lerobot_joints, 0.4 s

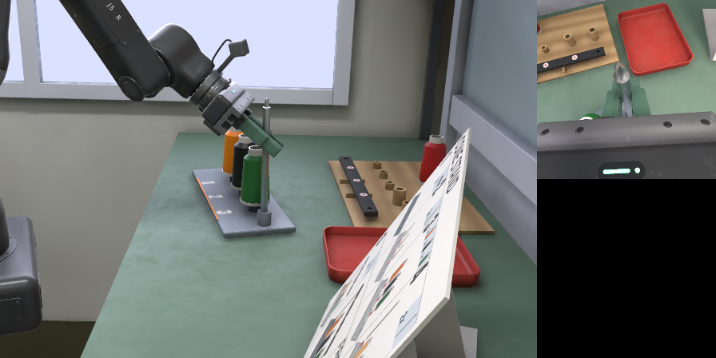R joints 3 26 122 -125 26 -34, 548 -65 151, 67 -39 -63, -50 -86 0, 11. Torso joints 484. Base. Camera 171 -1023 460, 34 88 -33, 94 -35 3
{"j1.pos": 2.6, "j2.pos": 25.7, "j3.pos": 122.1, "j4.pos": -124.8, "j5.pos": 26.0, "j6.pos": -33.9, "grip.pos": 10, "t1.pos": 484.3, "forward.pos": 0.0, "left.pos": 0.0, "turn_left.pos": 0.0}

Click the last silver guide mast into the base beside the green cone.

{"j1.pos": 4.0, "j2.pos": 29.8, "j3.pos": 122.5, "j4.pos": -133.7, "j5.pos": 28.3, "j6.pos": -25.3, "grip.pos": 0, "t1.pos": 484.3, "forward.pos": 0.0, "left.pos": 0.0, "turn_left.pos": 0.0}
